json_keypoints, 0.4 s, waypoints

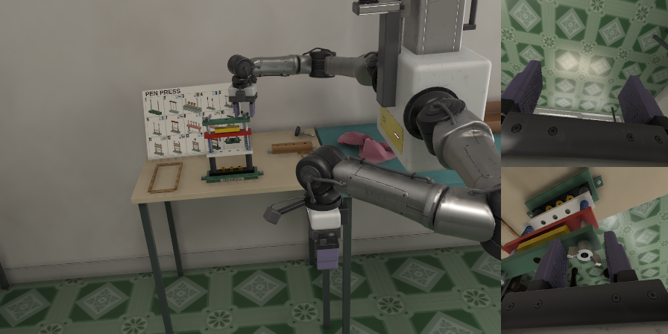R 487 -469 1018, -1 0 -100, -97 23 1, 46. L 340 420 1049, 0 0 -100, 0 -100 0, 94. Base. Camera 457 1200 1628, 1 -89 -45, -100 2 -8
{"right": {"points": [487.5, -468.7, 1138.1, 518.9, -476.1, 1017.9, 454.7, -461.1, 1018.3]}, "left": {"points": [340.2, 419.6, 1168.7, 340.3, 362.6, 1048.7, 340.2, 476.6, 1048.7]}, "base": [0.0, 0.0, 0.000]}

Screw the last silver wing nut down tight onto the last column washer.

{"right": {"points": [487.4, -468.2, 1137.9, 497.0, -460.6, 1017.9, 476.8, -476.8, 1018.0]}, "left": {"points": [340.2, 419.7, 1168.7, 340.3, 362.7, 1048.7, 340.2, 476.7, 1048.7]}, "base": [-0.1, 0.0, 0.000]}
